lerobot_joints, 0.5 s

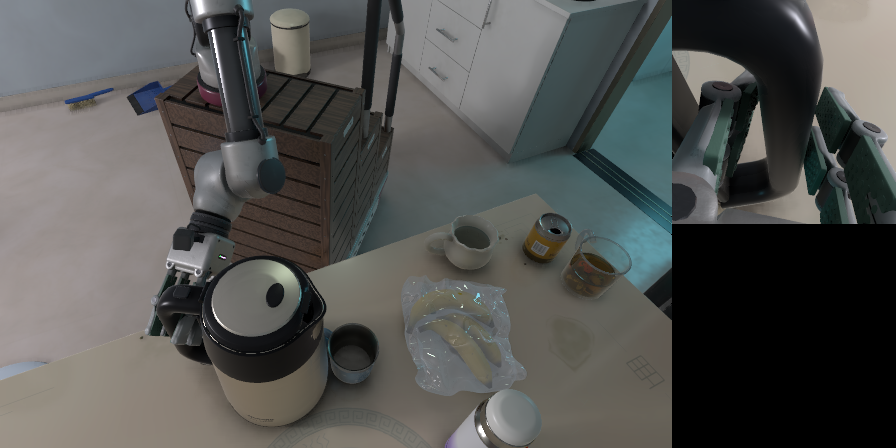R joints -37 43 102 52 -35 164, 921 217 135, 88 8 -47, -3 -98 -21, 39. Camera 1104 530 701, -62 -22 -75, -36 93 2
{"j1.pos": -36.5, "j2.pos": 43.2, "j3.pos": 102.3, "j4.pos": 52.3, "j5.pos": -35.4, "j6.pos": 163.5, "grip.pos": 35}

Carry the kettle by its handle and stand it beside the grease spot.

{"j1.pos": -34.9, "j2.pos": 40.2, "j3.pos": 101.6, "j4.pos": 52.0, "j5.pos": -32.1, "j6.pos": 164.2, "grip.pos": 28}
